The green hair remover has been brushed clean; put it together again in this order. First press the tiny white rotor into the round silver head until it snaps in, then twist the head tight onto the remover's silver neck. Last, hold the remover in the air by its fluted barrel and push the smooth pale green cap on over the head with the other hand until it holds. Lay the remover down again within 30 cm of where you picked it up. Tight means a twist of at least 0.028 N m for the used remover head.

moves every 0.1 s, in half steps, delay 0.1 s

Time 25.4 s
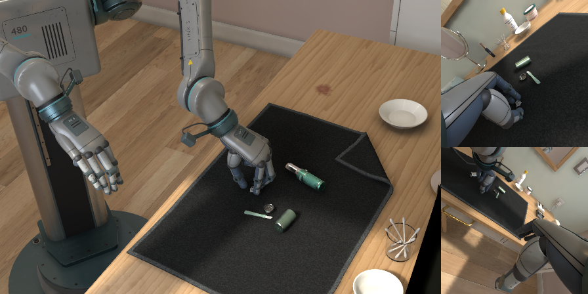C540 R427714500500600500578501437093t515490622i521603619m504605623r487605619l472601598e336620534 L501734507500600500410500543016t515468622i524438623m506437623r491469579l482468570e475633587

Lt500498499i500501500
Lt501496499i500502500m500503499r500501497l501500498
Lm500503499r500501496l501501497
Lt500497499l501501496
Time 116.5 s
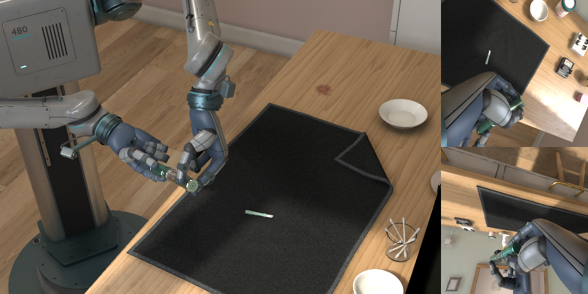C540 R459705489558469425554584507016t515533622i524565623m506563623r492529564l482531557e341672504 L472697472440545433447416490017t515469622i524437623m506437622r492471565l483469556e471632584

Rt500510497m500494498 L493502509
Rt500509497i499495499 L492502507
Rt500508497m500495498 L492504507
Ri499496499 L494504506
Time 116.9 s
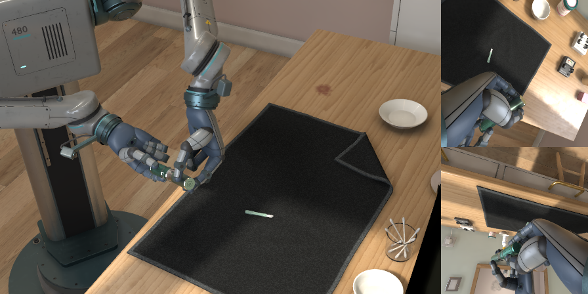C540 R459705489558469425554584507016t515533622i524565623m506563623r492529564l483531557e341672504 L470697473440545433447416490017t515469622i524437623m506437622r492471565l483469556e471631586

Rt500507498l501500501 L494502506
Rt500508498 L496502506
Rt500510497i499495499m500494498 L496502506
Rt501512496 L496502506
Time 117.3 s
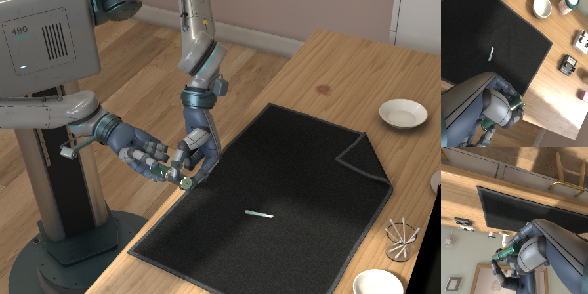C540 R459705489558469425554584507016t515532622i524564623m506563623r492529564l483531557e341672504 L469698475440545433447416490017t515469622i524437623m506437622r492471565l483469556e471630587

Rm500493498
L497500503
L497500503
Rt500510497m500494497 L498502505
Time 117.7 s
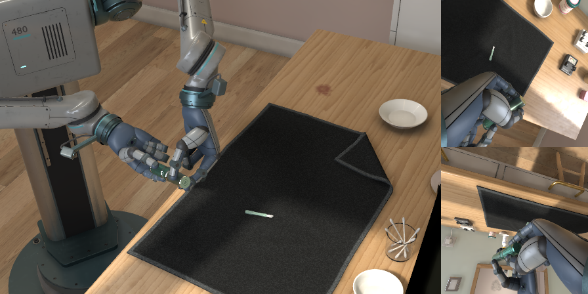C540 R459705489558469425554584507016t515533622i524565623m506563623r492529564l483531557e341672504 L468698476440545433447416490017t515469622i524437623m506437622r492471565l483469556e471629587

Rt500509497 L498502505
L497502503
hold
Rt500511497
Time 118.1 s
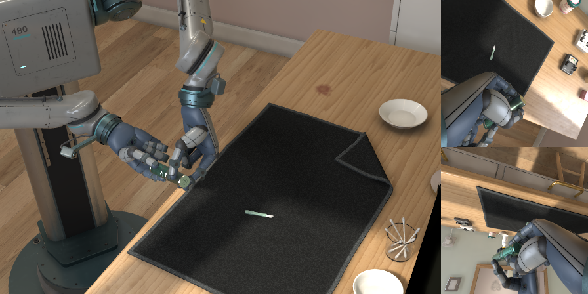C540 R459705490558469425554584507016t515532622i524564623m506563623r492529564l483531557e341672504 L468699476441545433447416490017t515469622i524437623m506437622r492471565l483469556e471629588

Rt501513496i499494499m500493498
hold
Rt501517494i499492498m500491497 Lt503475489i497514496m500513494
Rt503525489i498487496m500486494 L497500503t503472488i497515496m499515494
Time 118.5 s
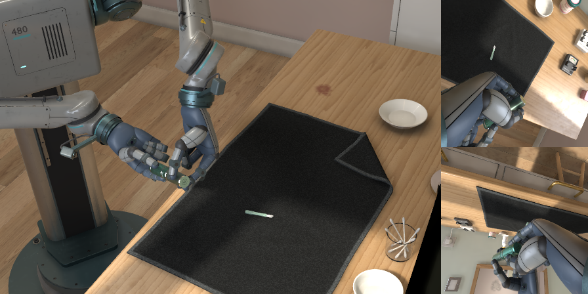C540 R459706490558469425554584507016t515533622i524564623m506563623r492529564l483531557e341672504 L468699476441545433447416490017t516469622i524437623m506437622r492471565l483469556e471629588

L495502504t503471487m499515493
Rt503526489m500486494 L495502504i498516495
Ri498487496m500485493 L495502504
Rt503528488i498486496 L496502506
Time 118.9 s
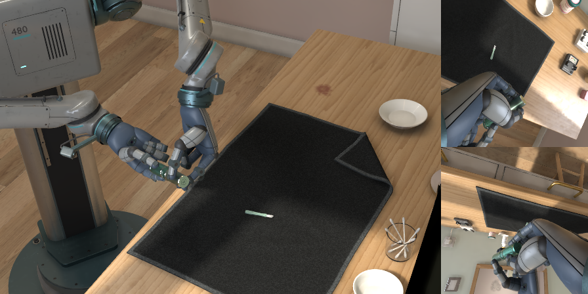C540 R459706490558469425554584507015t514533622i524563622m506563623r492529564l483531557e341672504 L468699477441545433447416490016t516468622i523437623m506437622r492471565l483469556e471629588

L494502506
hold
Rt503527488i498487496 L494502506
L494504506
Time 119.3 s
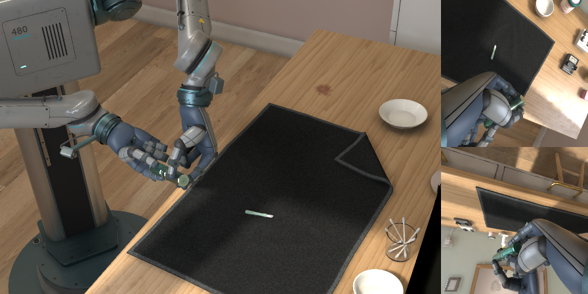C540 R459706490558469425554584507015t514533622i524563622m507562623r492529564l483531557e341672504 L467699477441545433447416491016t516468622i524437623m506437622r492471565l483469556e471628588

Rt504526489i497488497m498486494 L494504506
L491504505
L491504505
L492504507
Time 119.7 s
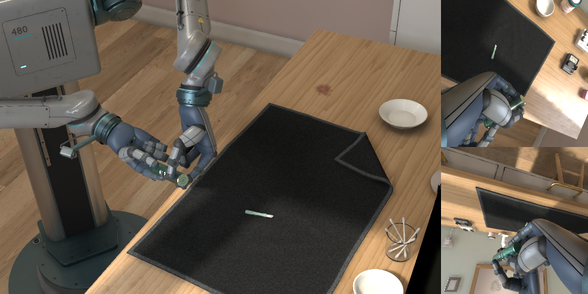C540 R459706490558469425554584507015t514533622i524563623m506562623r492529564l483531557e341672504 L467699477441545433447416491016t516468622i524437623m507437622r492471565l483469556e470628589

Rt504524490i498489497m500487495 L492504507
L492504507
Rt504523491m500488495 L490504508
L490506508
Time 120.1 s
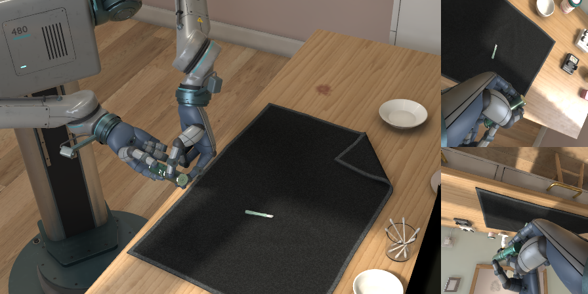C540 R459706491558469425554584507015t514533622i523563623m506562623r492529564l483531557e341672504 L467699478441544433447416491016t516468622i524437623m507437622r492471565l483469556e470628589

Ri499490497 L490506508
Rt503522491m500489495
L492504507t501472488i497515496
hold
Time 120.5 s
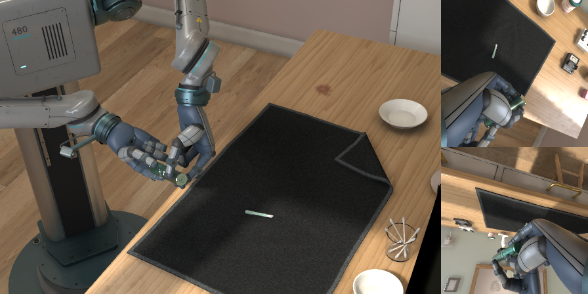C540 R459706491558469425554584507015t515532622i524562622m506562622r492529564l483531557e341672504 L466699478441544433447416491016t517468622i524437623m507437622r492471565l483469556e470627589

Rt503527489i498489497m499488495
Rt504529487i498488497m499487495 Lt500474489
L496502501t499476489i498514496m499515493
Ri497488496 L499502498t499477490m499514494
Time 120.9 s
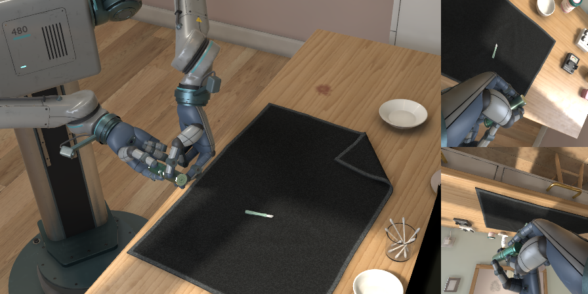C540 R459706491558469425554584507014t515533622i524562623m505562622r492529564l483531557e341672504 L467699478441545433447416491016t516468622i523437623m507436622r492471565l483469556e470628589

Rt504527488i497488496 L501502497t499478491i499512497m499513494
Rt504526489 L503500497
Rt503525490i498488497m500488495 L502500495t500476490i499513497m498514494
L502500495
